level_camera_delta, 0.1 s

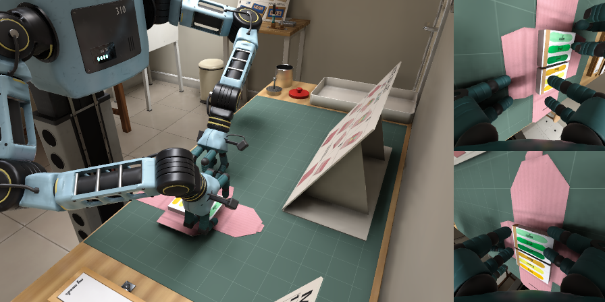R -36 523 568, 26 82 50, -39 57 -73, 48, tips 19 -32 116, 19 32 116, -19 29 115, -19 -32 116. L -66 532 679, -27 81 -52, -37 -58 -72, 49, tips 19 32 116, 19 -33 116, -19 -33 116, -19 32 115. Base. Camera 552, -1 55 84, 100 1 0

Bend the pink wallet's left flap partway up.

R500505501501500499499t500500500i500500500m500518505r500500500 L499494497500500500501t500500500i500499501m500499500r500500500 B500500500
